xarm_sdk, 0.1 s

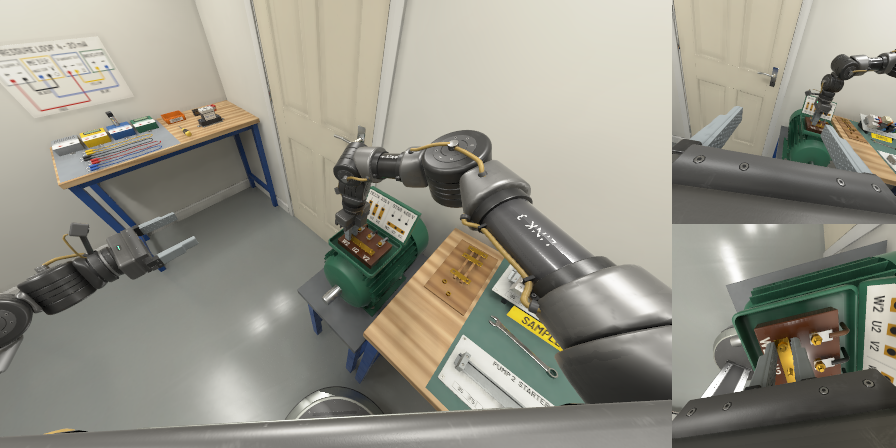R 617 -76 74, 0 0 -100, 66 -75 0, 21. L 490 348 262, 71 -71 -7, -70 -71 5, 110. Camera 129 -3 659, 68 -3 -74, -4 -100 0
right.set_servo_cartesian([617.0, -75.8, 73.7, -179.9, 0.2, 41.6])
right.set_gripper_position(162)
left.set_servo_cartesian([490.2, 348.2, 262.2, 146.8, -85.2, -11.7])
left.set_gripper_position(850)

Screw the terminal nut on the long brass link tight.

right.set_servo_cartesian([617.1, -75.8, 73.1, -179.7, 0.0, 72.6])
left.set_servo_cartesian([490.0, 348.0, 262.4, 147.1, -85.2, -11.9])
